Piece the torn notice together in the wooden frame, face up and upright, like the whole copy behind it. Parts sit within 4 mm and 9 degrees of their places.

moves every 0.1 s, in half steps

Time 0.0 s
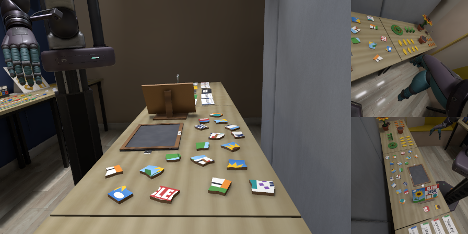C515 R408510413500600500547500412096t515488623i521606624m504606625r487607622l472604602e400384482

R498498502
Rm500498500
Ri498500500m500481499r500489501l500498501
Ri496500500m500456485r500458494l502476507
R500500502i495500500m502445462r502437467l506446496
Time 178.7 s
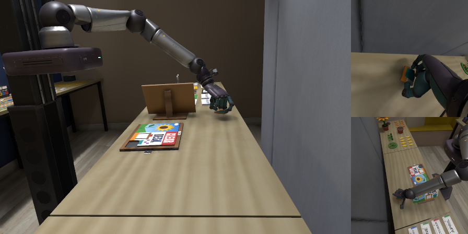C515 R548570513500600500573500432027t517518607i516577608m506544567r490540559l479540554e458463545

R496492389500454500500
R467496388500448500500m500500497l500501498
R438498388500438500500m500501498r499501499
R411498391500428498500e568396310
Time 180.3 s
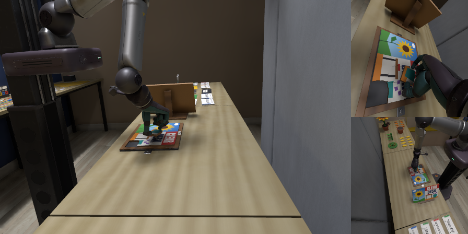C515 R475569454502600500549499587028t517518607i516577608m506546562r490542556l478542551e476437460

R386510451500458502500
R418514464500472502500
R450514477
R474510486
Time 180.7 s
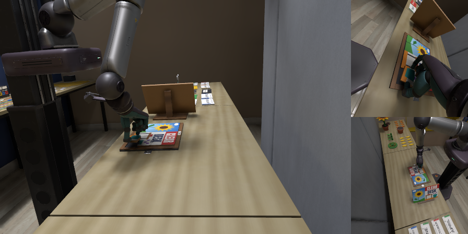C515 R460571447501600501531499595028t517518607i516577608m506546562r490542556l478542551e476442454

R489506494498498502500
hold
hold
hold
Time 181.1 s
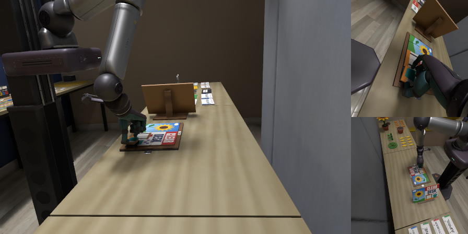C515 R458571446501600500530500595028t517518607i516577608m506546562r490542556l478542551e476443454

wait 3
R498500502
hold
hold
R498502502500484500500
R498506502500470500500
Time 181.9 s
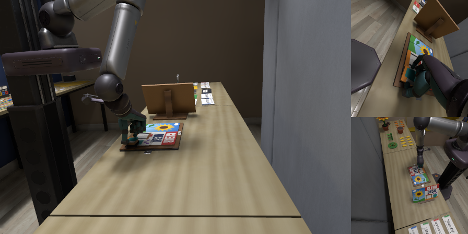C515 R458572446500600500526500597028t517518607i516577608m506546562r490542556l478542551e476443454

R500510502500470500500
R500512500
R503510503
R507506506
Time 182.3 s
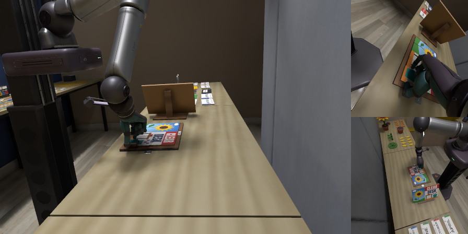C515 R459574447500600500515500599028t517518607i516577608m506546562r490542556l478542551e477446456

R507504508
Rt499505498i501493498
R500502502t500502500i501498500
Rt500499500i500501500
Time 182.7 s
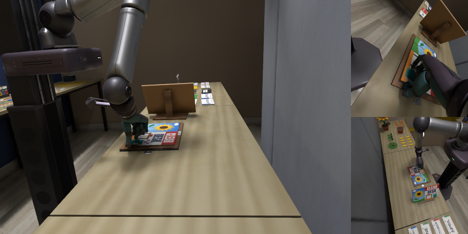C515 R459574448500600500515500599028t516518607i516577608m506546562r490542556l478542551e478446457

Rt499497500i499503501
hold
Rt500498501i500501500m500499503r500499502l500499501
hold
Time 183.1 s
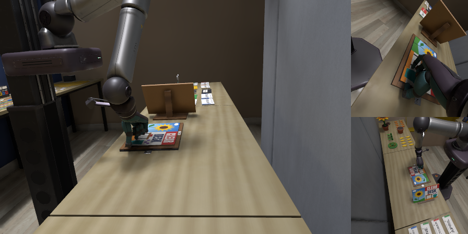C515 R459574447500600500516500599031t516516607i516579608m506545564r490542557l478541551e478446457

hold
R498486500500502500500r500500501l501500501
R498472498500508500500
R500462492500528500500m500500503r500500502l501499502
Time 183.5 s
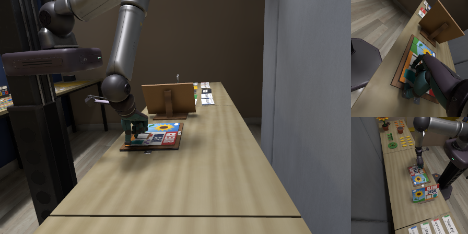C515 R459573447500600500517500599031t516515608i516579608m506545565r490541558l478541552e477444457

R503458484500548500500t499497504i499505508m500499505r500499504l501498503
R503454478500570500500t499493512i499511516m500500506r500499504l500499505
R506450475500582500500t500489515m500499505r500499505
R506446473500588500500t499492510m500500504r500500504l500500503
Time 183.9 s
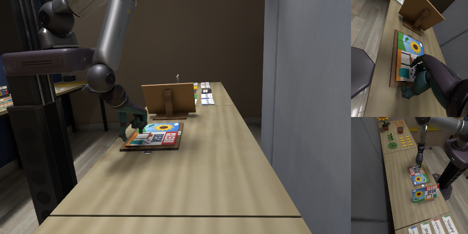C515 R460564444500600500556500583046t516506622i515590623m506544572r490540564l478540557e473436452

R506444473500590498500r500500502
R506442475500588498500r500500501l500500501
R505442477500584500500r500500501l500500501e466436499
R505444479500572500500e473440512
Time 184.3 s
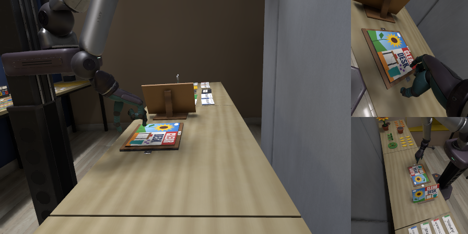C515 R462554439500600500589500545047t515505623i515590624m506544574r490540566l478539559e467425449

R501452484500558500500
R500468490500538500500
R499484494500520500500
R500494498500508500500
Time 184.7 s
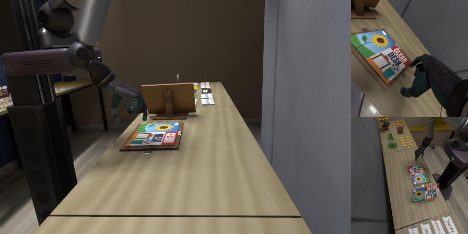C515 R462549437500600500597500524047t515504623i515590624m506544574r490540566l478539559e464418451

R500498500
hold
hold
hold
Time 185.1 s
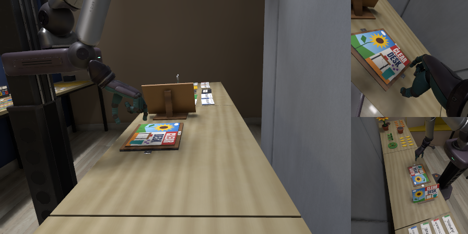C515 R462549437500600500597500524047t515504623i515590624m506544574r490540566l478539559e464418451

hold
hold
hold
hold
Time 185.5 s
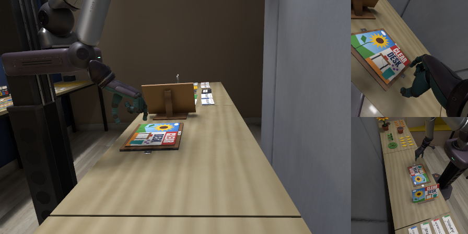C515 R462549437500600500597500524047t515504623i515590624m506544574r490540566l478539559e464418451

done
